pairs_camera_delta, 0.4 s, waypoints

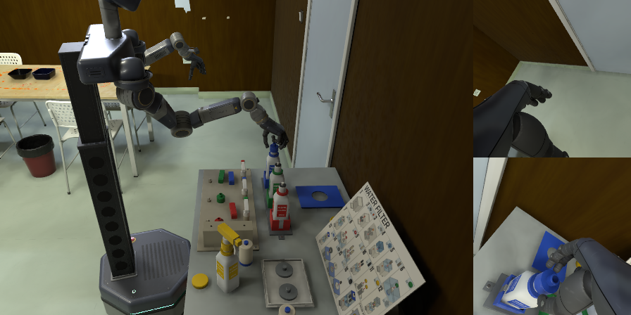R 162 -52 1549, 0 85 53, 100 3 -5, 43, tips 15 19 124, 24 76 126, 7 76 125, -10 41 62, -21 39 57. L -219 -458 1994, 0 85 53, -59 43 -68, 96, tips 15 12 123, 21 -106 124, 4 -106 125, -13 -107 122, -28 -104 102. Base. Camera 986, 0 -85 -53

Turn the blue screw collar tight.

R: position x=+1 y=+1 z=+0 rotation rx=+0.1 ry=-41.9 rz=-25.9 grip=-1 thumb thumb_x=+1 thumb_y=+0 thumb_z=+0 index index_x=+0 index_y=+0 index_z=+0 middle middle_x=-1 middle_y=+0 middle_z=+0 ring ring_x=+0 ring_y=+0 ring_z=+2 little little_x=+0 little_y=+0 little_z=+2 | L: position x=+0 y=+0 z=+0 rotation rx=+0.1 ry=+0.0 rz=+0.0 | base forward=+0 left=+0 turn_left=+0.0
